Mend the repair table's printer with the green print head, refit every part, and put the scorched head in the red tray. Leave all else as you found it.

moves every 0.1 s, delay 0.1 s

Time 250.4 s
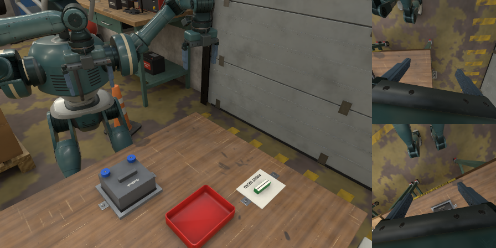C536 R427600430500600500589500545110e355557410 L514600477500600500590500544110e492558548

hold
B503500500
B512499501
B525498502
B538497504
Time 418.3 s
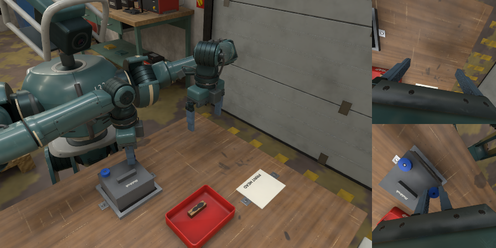C536 R461632384501600500489500599023e402584337 L515619412500600500573500569110e536589479

R500501500501561501500
R500501500500561500500
R500501500500561500500
R500501500500562500500e496483506
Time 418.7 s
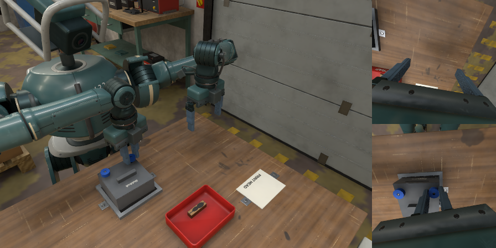C536 R461632384500600500577500563023e400577338 L515619412500600500573500569110e536589479

R500501500500562500500
R500501500500561500500
R500501500501561500500e496481508
R500501500501561500500
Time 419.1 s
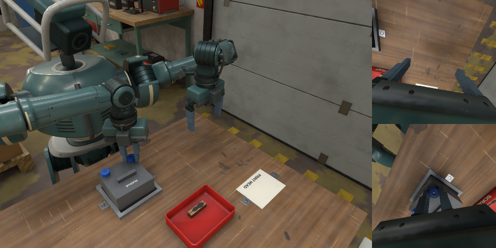C536 R461632384500600500598500480023e399569342 L515619412500600500573500569110e536589479

R500501500500561500500
R500501500500561501500e497481513
R500501500501562501500
R500501500501561500500
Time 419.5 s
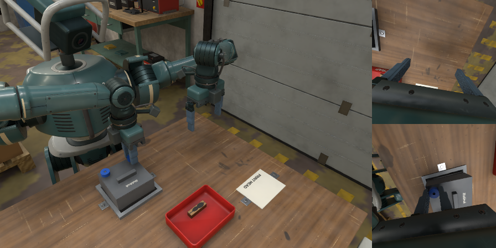C536 R461632384500600500546500411023e397561347 L515619412500600500573500569110e536589479

R500501500500561500500e498479517
R500501500500561501500
R500501500500561501500
R500501500500561500500e498480523
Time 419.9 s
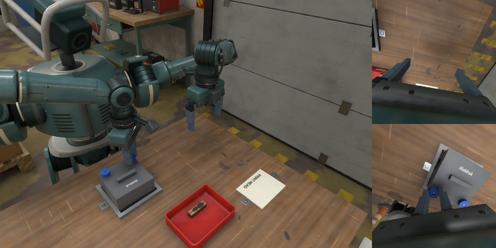C536 R461632384500600500470500405023e396555352 L515619412500600500573500569110e536589479

R500501500500561500500
R500501500501561501500
R500501500501561500500
R500501500500561500500e501481531
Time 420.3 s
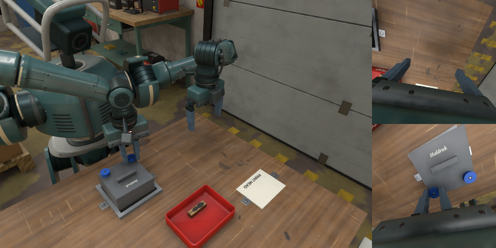C536 R461633384500600501404500473023e395545364 L515619412500600500573500569110e536589479

R500501500500561501500
R500501500500557501500e502491521
R500500500500536501500
R500500500500514501500
